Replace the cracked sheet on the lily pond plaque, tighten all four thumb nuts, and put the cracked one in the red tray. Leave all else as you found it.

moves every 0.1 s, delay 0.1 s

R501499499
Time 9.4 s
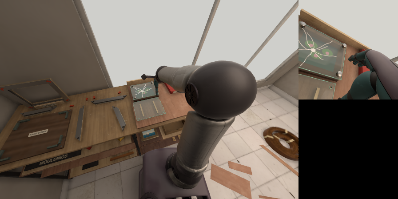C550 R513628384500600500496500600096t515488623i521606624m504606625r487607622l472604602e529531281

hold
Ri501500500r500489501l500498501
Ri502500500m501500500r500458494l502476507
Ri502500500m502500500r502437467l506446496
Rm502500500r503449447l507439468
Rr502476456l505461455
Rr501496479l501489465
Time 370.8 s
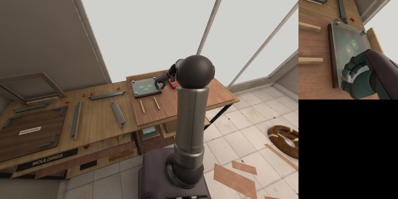C550 R521636392500600499409501542010t515535623i524560625m506560625r490543556l478542551e532542309

R500499498501568499500
R500500498501563499500
R500500499501558499500
R500500499501555500500m500489494
R500500499501555500500e411527485
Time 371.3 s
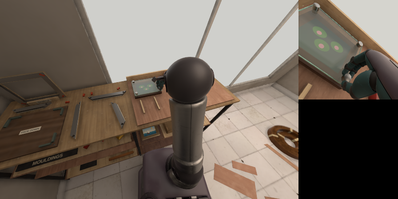C550 R521636392500600498476502597010t514536623i524560625m506560625r490543556l478542551e519536293

R500500500500557499500t502520493i498489496
R499499500500561498500t502523491i497488496m500488495
R499498500500566497500
R499498500501570497500t503524490
R499498501500573497500
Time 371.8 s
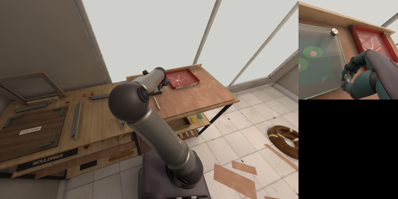C550 R521636393498600498550502586010t514535624i524559625m506560624r490543556l478542551e484553290

R499498501500573497500
R500499500500563497500t502522491i498489496m500489495e481566541
R500499499499548498500t502517494i499492497m500492496
R500499498499530498500t501506499i500497499m500497499
R500498498499515499500t500499500i500501500m500501500
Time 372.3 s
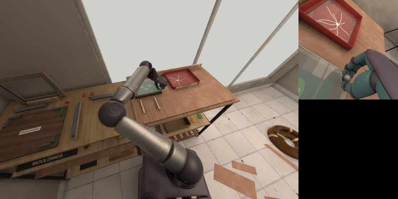C550 R521636393499600501599500517010t514535624i523559625m506560625r490543556l478542551e467582301

R500496498499499499500t500497500i499503500m500502500
R500494498499484500500t500495500i499505500m500504500
R500494498499463501500t501489500i499510500m500510500r500500503l500499504e499473472
R501495498500445501500i500510500m500510500r500499504l500499503
R502497498500432500500t501494500i500505500m500505500r500498507l501498506
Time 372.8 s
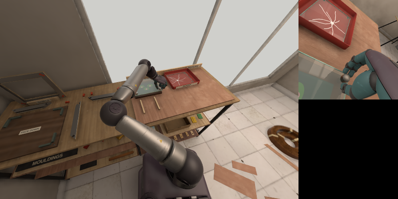C550 R521634393500600500598500519023t514529624i523566625m506566625r490543556l478541551e467581300

R503498497501427500500r500499504l500499503
R503500497501427500500r500501504l500500503
R503501497501429500500r500500502l500500502
R502500498502434500500r500500502
R501497499503439500500e608446505
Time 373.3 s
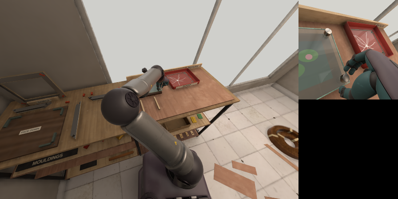C550 R522635392499600497546503589034t515522624i523571625m506571625r490542564l478540557e486551290

R500493500503443500500r500499501l501500501
R500493500503444500500r500499501
R500493501503442501500
R501494501502438501500r500500501
R501495501502432502500e537511538
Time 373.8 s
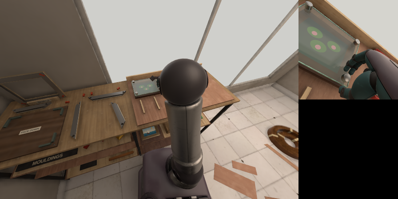C550 R521635392501600498471503596034t515522624i523571625m506571625r490540565l479540559e520536294

R501496501501427502500e529519547
R501498500501424503500e524527554
R502498500500423503500
R503500499499422502500
R503501499499426502500t500507500i501493500m500492500
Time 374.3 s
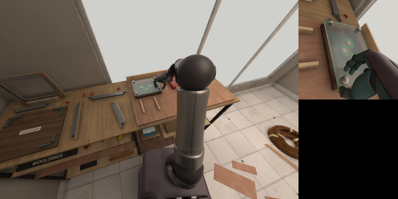C550 R521634393502600500406501534034t515522624i523571625m506571625r490541566l479540559e531543310

R503503499499439501500t500511500i501489500m500489500
R503503499499456501500t500501500i500499500m500499500
R502502499499474501500t501509498i499496499m500497499r500500499l500500499
Rt502518494i498492497m500492496r500500497l500500498
Rt503528490i498485496m499485495l500500497
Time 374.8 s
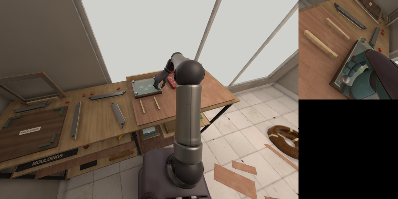C550 R521635393500600500409500460021t515529624i524565625m506565625r490541566l479540559e535555325

Rr500500497
Rr500500497l501501498
Rl501501498
R500500498500503500500t502524490r500500497l501501498
R500500498500510500500l500500498
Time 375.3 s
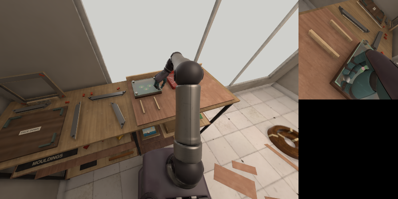C550 R521635393500600500410500456011t516534623i523560624m505560624r490540561l479540555e535556326

R500500498500522500500r500501497l500500498e497488488
R500500498500541500500
R500500498500558499500r500501498l500501498
R500500498500570499500
R500500498500575500500r499501498e484463447
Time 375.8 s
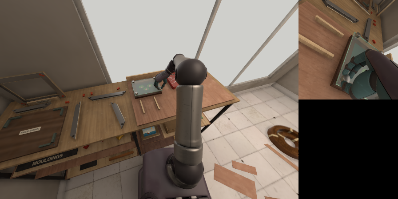C550 R521635393500600500401500487011t516534623i523560624m505560624r490541558l479541552e535550320

R500500498501578500500
R500500498501577500500
R500500498501573500500
R501500498501567500500
R501501498501562500500e460494468
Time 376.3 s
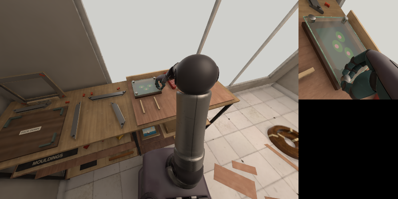C550 R521635393501600499434501575011t515534623i523560624m505560624r490542556l478542551e528538301

R501501499501558500500
R501501499501555500500
R501501499501556499500
R501501499501559499500e392549488
R501499499501563498500
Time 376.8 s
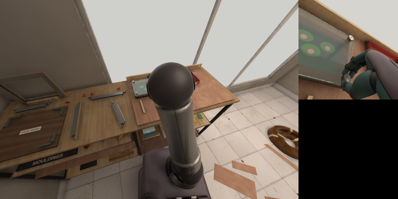C550 R521635393499600498505502600011t516535623i523560625m505561625r490542556l478542551e508539291

R501497500502567498500t501521491i498489496m500489495r500501500
R501496500502571498500
R501496500501574498500
R501497500501574498500
R502497499501562498500e482563540
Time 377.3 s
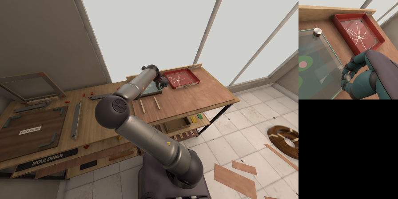C550 R521636393499600499579502561010t516536623i524560624m505561624r490543556l478542551e471567293

R502497498501547498500t501515494i498493497m501492496
R502497498500529498500t500504499i500498499m500498499
R502496498500514499500t500499500i500501500m500501500
R502495499500498500500t500497500i500503500m499503500
R501495499500483500500t500495500i500505500m500505500
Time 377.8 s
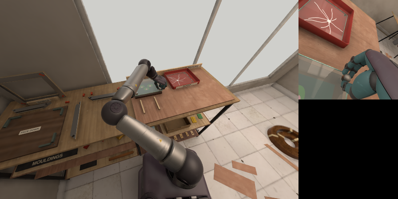C550 R521635393500600500600500506013t515534623i524561625m505562625r490543556l478542551e467584303

R501496499500462501500t500491500i500510500m500508500r500498504l500498504
R501497498500444500500t500490501i500507501m501506501r500499504l500499503
R501498498500431500500t500494501r500498507l501497504
R502499497500426500500l501499504e552414466
R502500498501427500500m501501500r500499505l501499504
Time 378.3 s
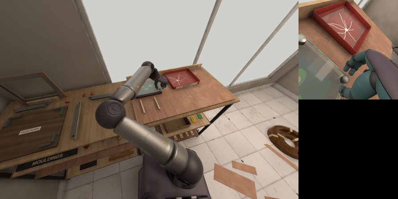C550 R521634393499600499586501551032t515523624i524571625m506570626r490541561l478540555e469571294

R502501498501429500500r500500502
R501499498502435500500r500500502l500500502
R500496499503441500500
R499494499503445501500e592467507
R500494499503446501500
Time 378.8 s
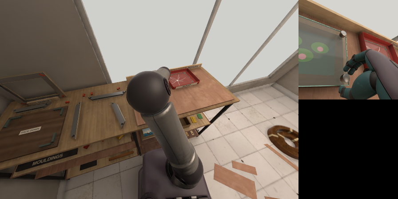C550 R522636392500600497513503599033t515523624i524570625m506571625r490540566l478539559e504541291

R500493500502443501500
R501494501502439502500
R501495501502433502500
R501497501501428502500e529519547
R502498500501424502500
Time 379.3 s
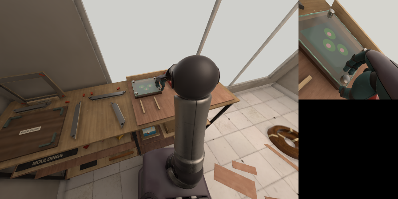C550 R521634392502600498441502581033t515523624i524571625m507571625r490540566l478539559e527537298

R502499500500423502500
R503500499499422502500
R503501499498426502500t500508500i500491500m500491500e511543555
R503503499498440502500t500504499i500498499m500498499
R502504499498456501500t500501500i500498500m500498500
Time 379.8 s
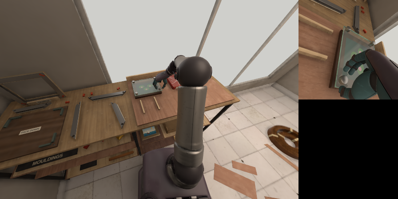C550 R521634393501600501400501494030t515524624i524569626m507569626r490540566l478539559e535549318

R502503499499474501500t500503500i500495500m500495500
Rt500502500i500496500m500496500
Rt500503501i500495500m500494500
Rt500504500i500497500
hold
